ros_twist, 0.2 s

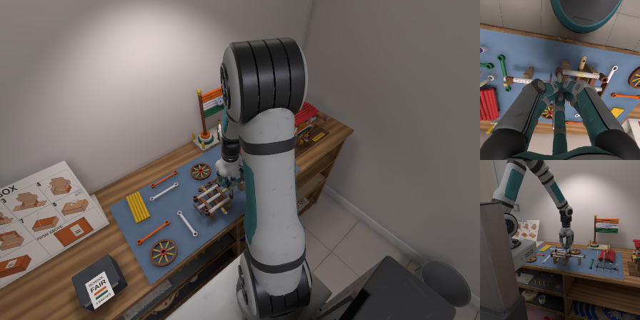R 432 -181 164, 0 4 -100, 70 71 3, 7, tips 0 -11 146, 10 -3 147, 7 9 147, -7 9 147, -11 -3 147. Base. Camera 2 134 887, 51 -43 -74, -65 -76 0

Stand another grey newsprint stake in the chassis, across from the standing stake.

twist: {linear: {x: -0.005, y: 0.000, z: -0.008}, angular: {x: 0.00, y: 0.00, z: 0.00}}
gripper: {position: 0.007}
thumb: {thumb_x: 0.000, thumb_y: -0.008, thumb_z: 0.003}
index: {index_x: 0.013, index_y: -0.003, index_z: 0.005}
middle: {middle_x: 0.005, middle_y: 0.010, middle_z: 0.005}
ring: {ring_x: -0.006, ring_y: 0.010, ring_z: 0.005}
little: {little_x: -0.013, little_y: -0.002, little_z: 0.005}
cmd_vel: {linear: {x: 0.000, y: 0.000}, angular: {z: 0.00}}
